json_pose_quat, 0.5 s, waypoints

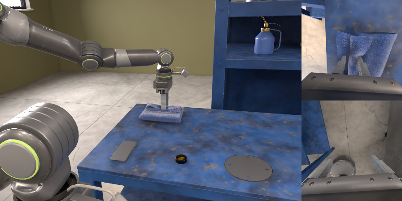R 641 -234 114, 0 0 -100, 0 -100 0, 110. L 562 602 35, -1 0 -100, 2 -100 0, 33. Camera 830 -433 453, -29 89 -35, 96 29 -4
{"right": {"position": [0.641, -0.234, 0.114], "rotation": [0.001, 1.000, 0.000, -0.001], "gripper": 0.110}, "left": {"position": [0.562, 0.602, 0.035], "rotation": [0.002, 1.000, 0.012, -0.003], "gripper": 0.033}}

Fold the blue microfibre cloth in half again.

{"left": {"position": [0.559, 0.627, 0.050], "rotation": [0.002, 1.000, 0.013, -0.001], "gripper": 0.036}}
